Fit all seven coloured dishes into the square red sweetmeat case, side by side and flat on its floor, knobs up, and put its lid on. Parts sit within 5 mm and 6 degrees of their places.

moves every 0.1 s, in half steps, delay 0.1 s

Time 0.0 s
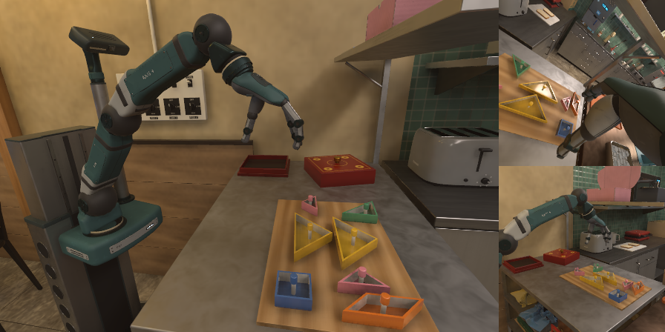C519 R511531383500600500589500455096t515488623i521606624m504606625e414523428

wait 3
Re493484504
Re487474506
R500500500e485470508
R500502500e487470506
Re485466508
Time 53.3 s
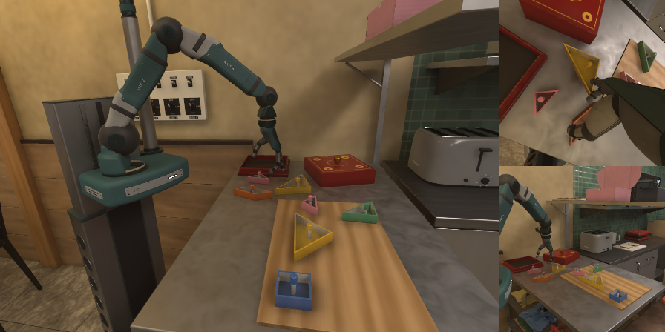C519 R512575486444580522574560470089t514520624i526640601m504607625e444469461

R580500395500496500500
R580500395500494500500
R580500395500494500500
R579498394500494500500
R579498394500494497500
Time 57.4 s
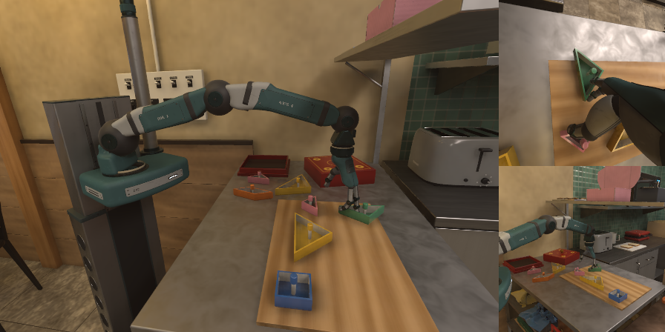C519 R565587440467580550544560433088t514520624i526640602m504606625e479512440

R481446476500490500500
R463450453500486500500
R447464429500480500500
R430478404500476500500
R421490388500472500500
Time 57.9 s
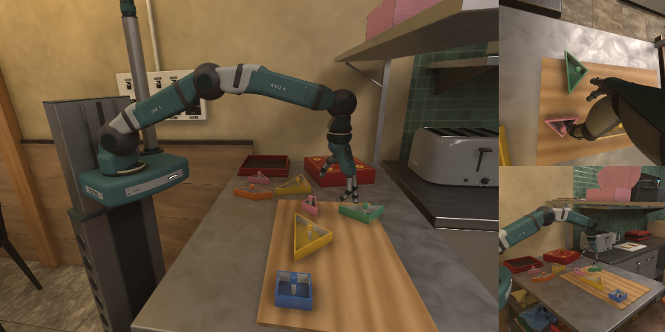C519 R555576427461580545553560440088t515520624i526640602m504606625e470496433

R414496381500470500500
R413498379501470501500
R414498378501472501500
R417500378500472500500
R416500380500470500500
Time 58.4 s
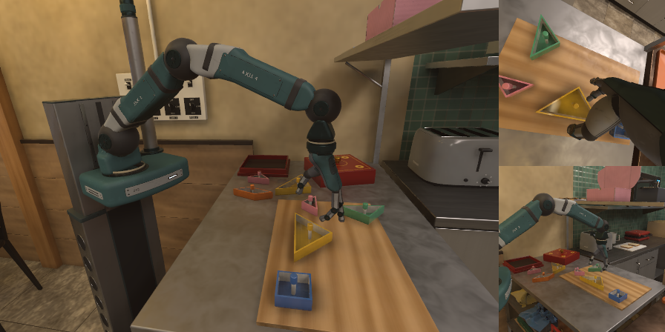C519 R534575398451580534566560454088t515520624i526640602m504606625e461487422

R417498378500470500500
R417498378501470501500
R420498378501470501500
R428498390500472500500
R438500408500476500500
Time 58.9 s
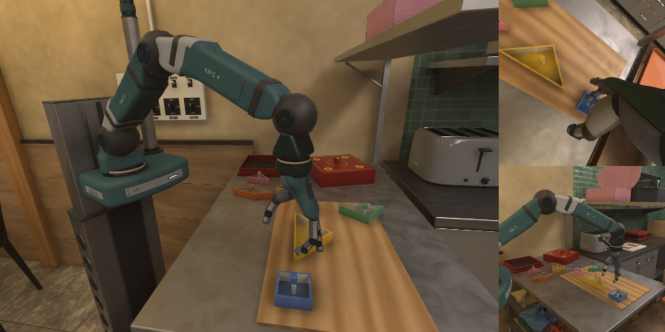C519 R511575364443580520575560473088t515520624i526640602m504606625e451486409

R457500434500484500500
R474500459500490500500
R488498481
hold
R500500500
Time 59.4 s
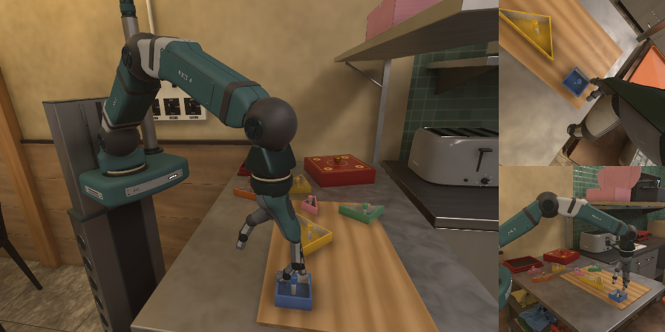C519 R500574348441580512578560484088t515520624i526640602m504606625e447488401

hold
R500502500
R501508501
R501520501
R501534501
R501546501
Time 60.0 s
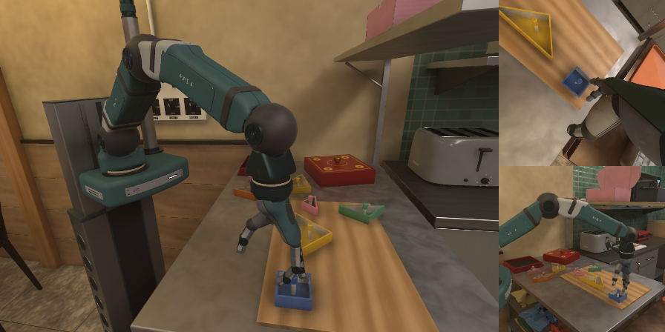C519 R500578348441580512578560484088t515520624i526640602m504606625e447489401

R503548500
R501546501
R500534506500508500500
R499522511500520500500
R497510521500538500500
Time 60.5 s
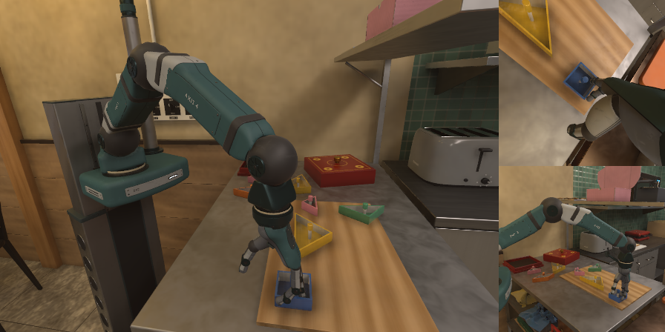C519 R501589349442580515577560480088t515520624i526640602m504606625e450493399

R498502531500554500500
R501500534500562500500
R503500533500560500500
R503500524500546500500
R503500516500528500500
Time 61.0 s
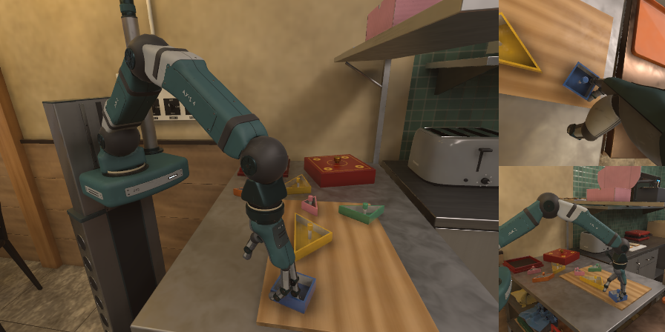C519 R501590358456580541559560446089t515520624i527640602m503607625e448489402

R502500509500514500500
hold
hold
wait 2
R500500500500502500500
hold
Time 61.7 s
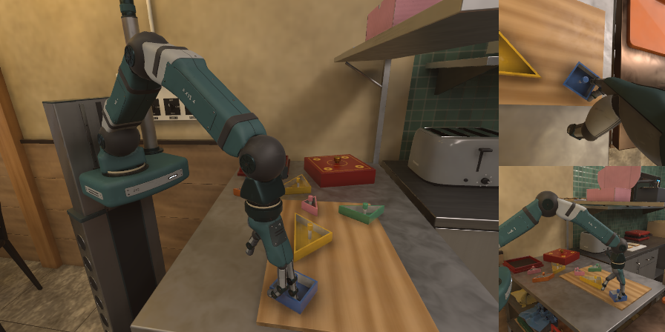C519 R502590360460580545553560441089t515520624i527640602m504607625e448487403

R500496500
R499484501500498500500
R497470500500494500500
R497456500500488500500
R500448503500480500500
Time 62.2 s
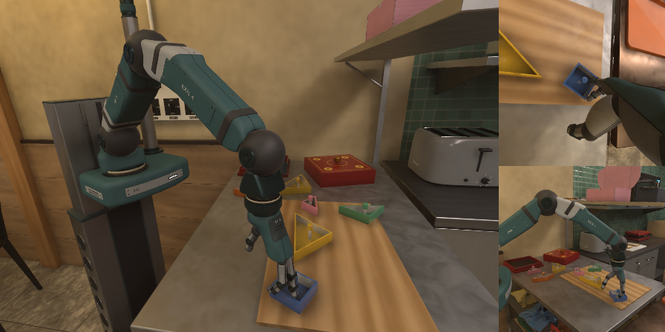C519 R502586360459580544554560441089t515520624i526640602m504607625e447486404

R502452509500464500500
R505464514500448500500
R510478518500432500500
R516492521500420500500
R523498520501412501500
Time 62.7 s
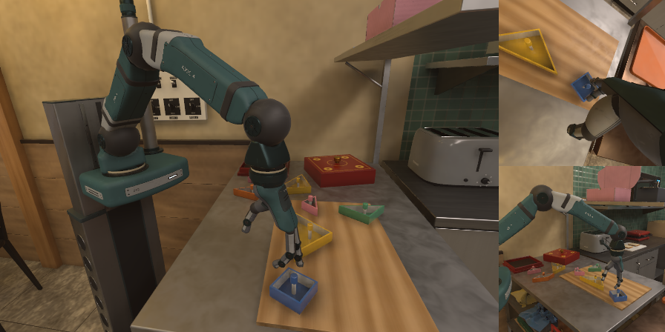C519 R502576362446580525573560467089t514520624i526640602m504607625e446482408

R530500519501410501500
R537500517500410500500
R544498519500410500500
R553498523500410500500
R558500526500412500500
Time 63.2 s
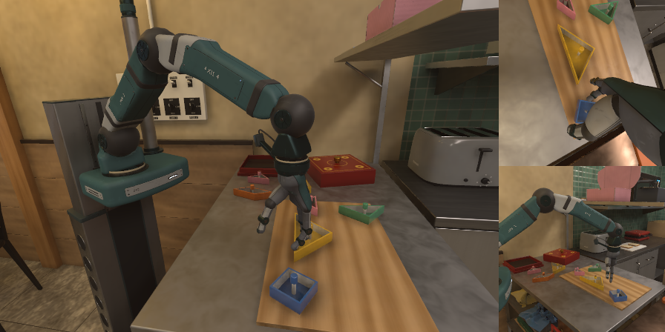C519 R511575365445580476573560532089t514520624i526640602m504607625e452484412

R562500530500410500500
R566500535500410500500
R570498542500410500500
R573498548500410500500
R574498555500412500500
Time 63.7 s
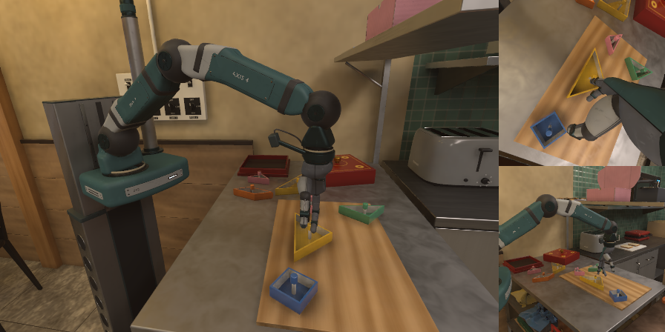C519 R530575373482580443524560576089t514520624i526640602m504607625e460490418

R573500560500412500500
R568500560499420499500
R555498555499432499500
R538500542500452500500
R524500527500470500500
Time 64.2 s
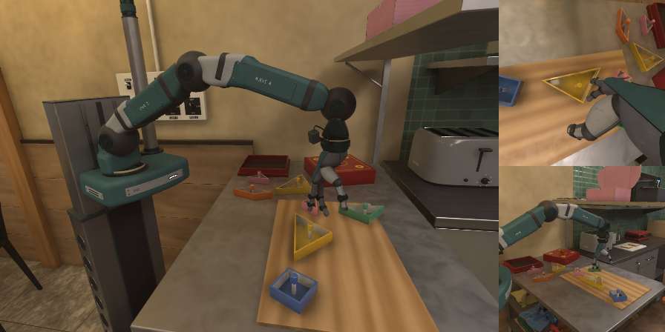C519 R551575389529580447461560570089t514520624i526640602m504607625e469497426

R512500513500484500500
hold
hold
hold
hold
R499508499
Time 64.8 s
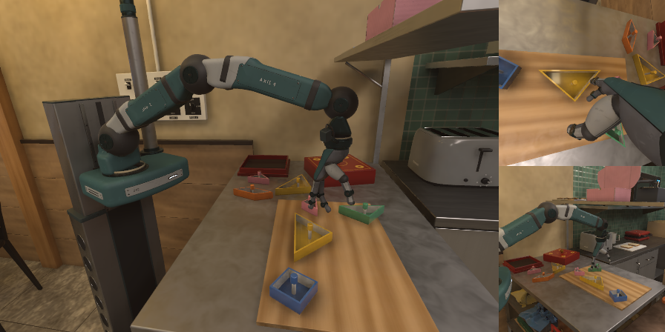C519 R554575392534580450455560566089t514520624i526640602m504607625e469497427

R499520499
R499534499
R499544499
R499548499500502500500
R499546499
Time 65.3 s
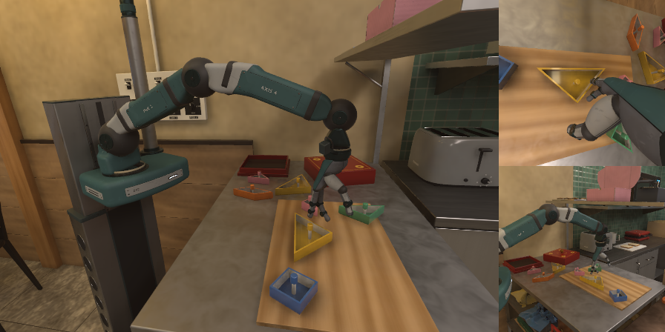C519 R554583392534580450455560566089t514520624i526640602m504607625e470499426

R496534496499510499500
R492520491499522499500
R487510482500540500500
R482504474500556500500
R475502469500570500500
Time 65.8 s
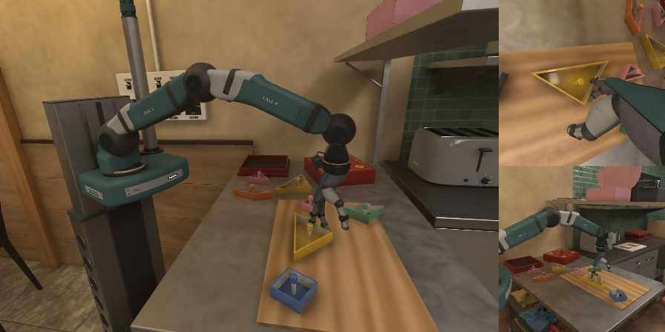C519 R550589388518580443476560576089t514520624i528640602m502608625e471502424

R469500466500580500500i499500500
R463500468500584500500
R459502472500584500500
R456500481500584500500
R452500489500584500500
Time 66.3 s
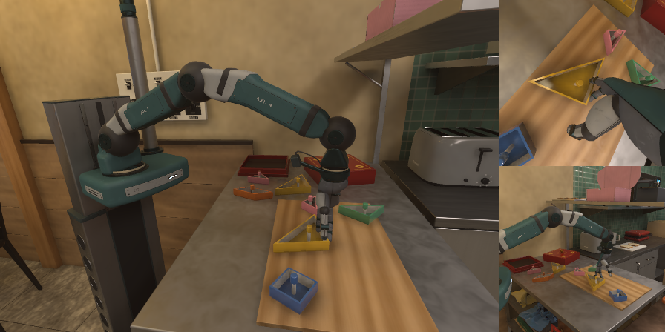C519 R538589381473580446536560572089t514520624i530639602m502608625e468500419

R451500496500584500500i498500500m501498500
R452500503500584500500
R454500512500586500500
R456500520500586500500i498501499
R459500526501584501500
